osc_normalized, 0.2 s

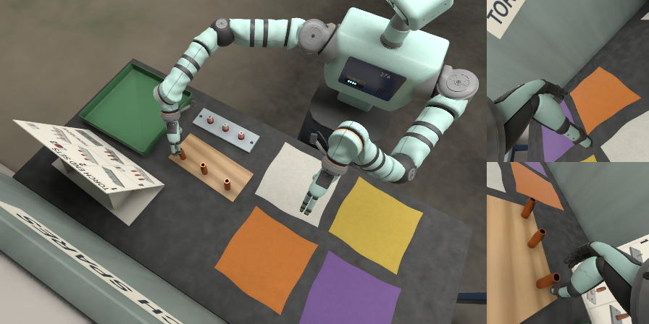R 539 -507 107, -1 1 -100, 88 47 0, 46, tips 13 10 105, 17 68 105, 3 68 106. L 552 -19 267, 0 0 -100, -100 0 0, 81, tips 13 10 103, 18 -89 104, 3 -89 105. Base. Camera 874 -79 1028, -38 -19 -91, -47 88 2

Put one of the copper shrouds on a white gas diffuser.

[0.005, -0.006, -0.160, 0.000, 0.000, 0.000, -0.13, 0.000, 0.000, 0.000, 0.000, 0.000, 0.000, 0.000, 0.000, 0.000, -0.002, 0.000, 0.001, 0.000, 0.000, 0.000, -1.00, 0.000, 0.000, 0.000, 0.000, 0.000, 0.000, 0.000, 0.000, 0.000, 0.000, 0.000, 0.000]
